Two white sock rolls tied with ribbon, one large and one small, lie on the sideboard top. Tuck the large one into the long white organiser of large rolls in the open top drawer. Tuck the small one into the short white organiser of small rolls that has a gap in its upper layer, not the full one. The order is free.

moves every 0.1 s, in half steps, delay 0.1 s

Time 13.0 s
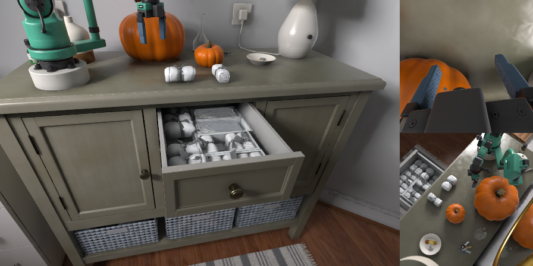C534 R462537434500600500445500416076

hold
R506502492500492500500
R515506479500482500500
R520510470500474500500
R523512467500468500500
R524510468500466500500
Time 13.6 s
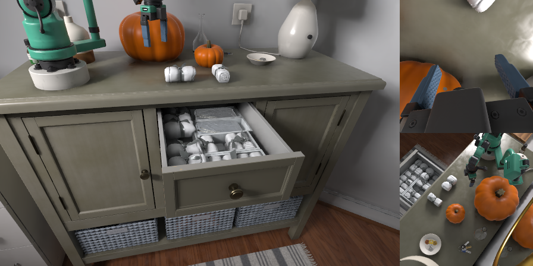C534 R465538430500600500458500409076

R523510470500466500500
R521510469500464500500
R520510470500466500500
R520510470498466499500
R522510471498464499500
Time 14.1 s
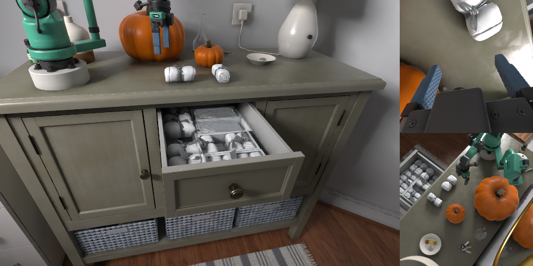C534 R471541422500600501488500401076

R522510471500466500500
R523512467500466500500
R523512467500468500500
R520510470500472500500
R516508477500480500500
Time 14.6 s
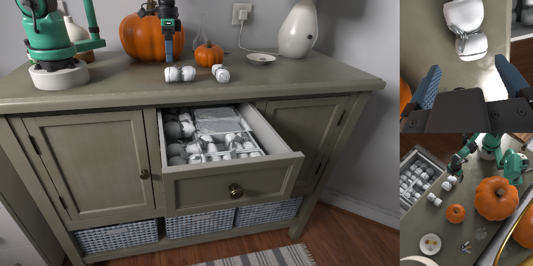C534 R477544413500600500520500402076

hold
hold
hold
R511516505
R522532507500502500493
R522544507500504500500
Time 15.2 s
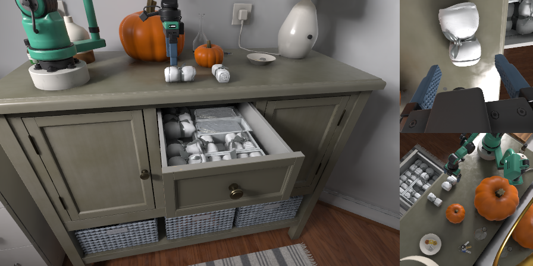C534 R479546412500600500524500403076

R518550505500504500490
R512544503
R506532502
R502516501
hold
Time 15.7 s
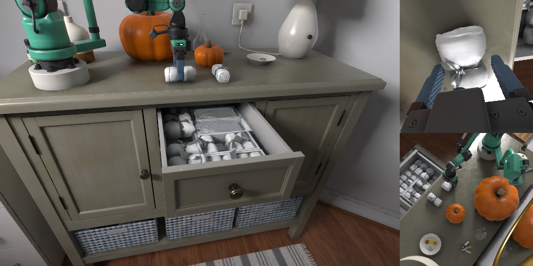C534 R483557413500600500522500402066

hold
R500500500500500500467
hold
hold
hold
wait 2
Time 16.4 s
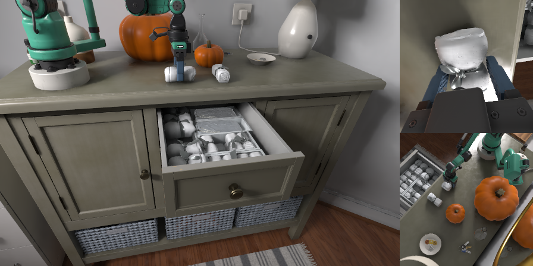C534 R483558413500600500522500402043

R500500500500500500497
hold
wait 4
R500480500
R500458493
R503446468
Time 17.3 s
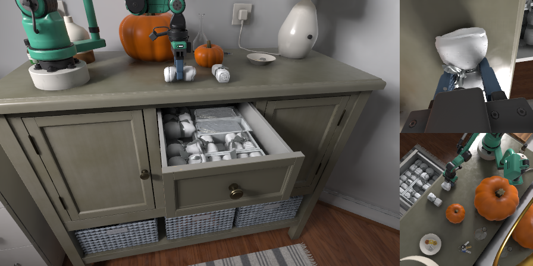C534 R483555413500600500522500402033

R507448440500500500497
R511466413500502500496
R510490400500502500508
R511510396498502499497
R512526401
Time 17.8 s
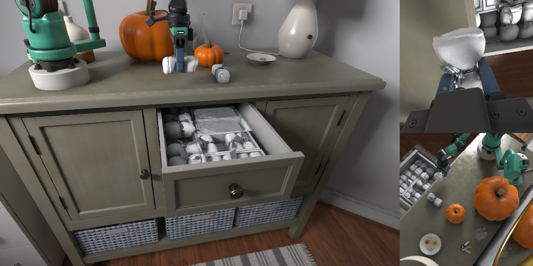C534 R485546396500600501521501402030

R510554417
R506578441
R501596470
R500598493
R499592504
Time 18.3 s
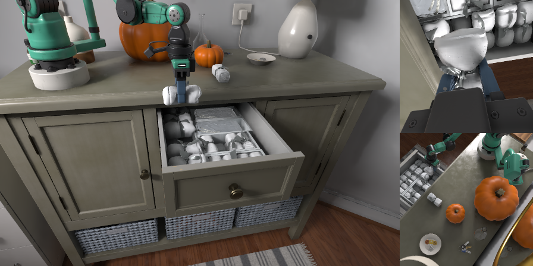C534 R487562378500600500521500402030

R498578506
R498560506
R499542504
R499522502
hold
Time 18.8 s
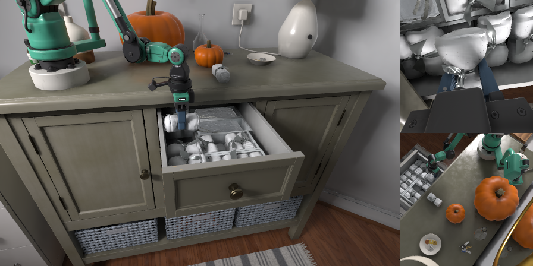C534 R486580379500600500521500402029

hold
hold
R502514501
R501530503
R499544504
R499546504
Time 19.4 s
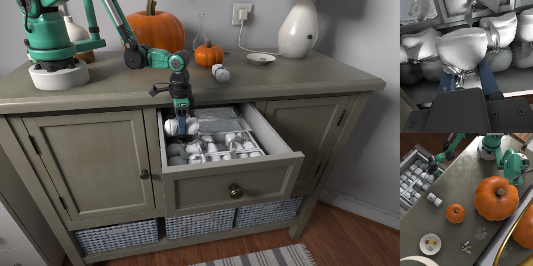C534 R486585380500600500521500402029

R501542503
R500538500
R500530500
R500522500500502500523
R500512500
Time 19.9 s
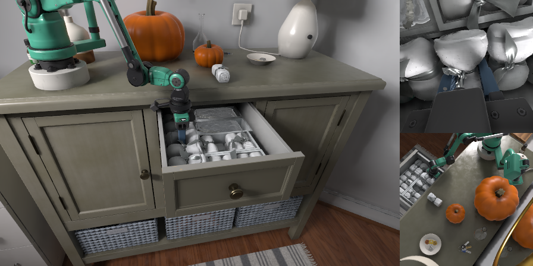C534 R486595380500600500521500402029

hold
hold
hold
hold
hold
